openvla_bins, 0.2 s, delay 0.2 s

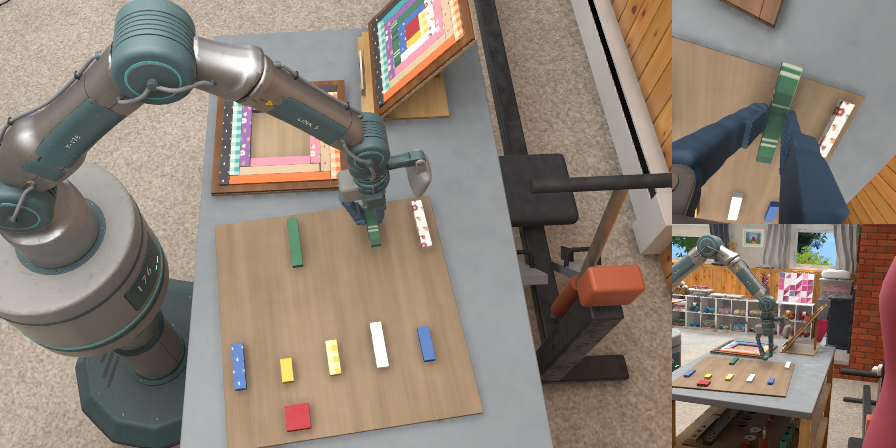R 80 -19 1271, 12 48 87, 98 -18 -4, 20. Base. Camera 1163, -4 -48 -88

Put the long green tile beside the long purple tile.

102 104 142 129 130 131 35 128 128 128
